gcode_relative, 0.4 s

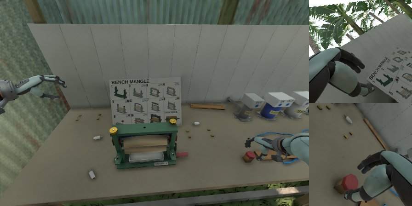R 411 -493 75, 0 1 -100, 100 4 0, 51, tips 13 7 105, 18 71 105, 3 71 105. L 563 330 342, 43 -56 -71, -50 50 -70, 36, tips 13 -15 104, 18 -64 105, 3 -63 105. Base. Camera 133 -7 577, 81 -7 -58, -8 -100 1

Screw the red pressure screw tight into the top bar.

T1 G91 G1 X-0.1 Y-1.3 Z-19.6 A-0.3 B0.2 C0.3 S50.9
T2 G91 G1 X0.0 Y0.0 Z0.0 A0.0 B0.0 C0.0 S36.0
